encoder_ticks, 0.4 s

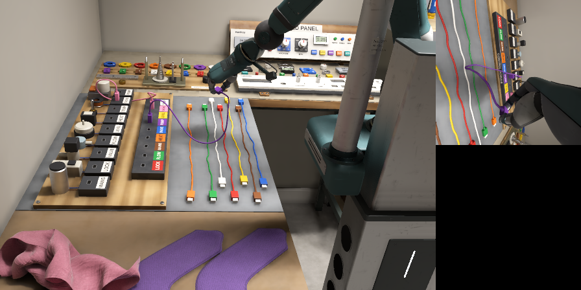R joints -59 11 131 -6 -59, 329 411 137, 61 2 -79, -23 96 -15, 5, tips 11 34 125, 16 62 127, 7 44 64. Torso joints 626. Base. Camera -830 525 608, 87 -9 -49, -7 -100 6
1373,2178,3536,1978,1374,5,11,34,125,16,62,127,7,44,64,626,0,0,2048

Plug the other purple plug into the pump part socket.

1384,2250,3497,1935,1491,0,13,46,122,17,49,123,7,44,65,626,0,0,2048
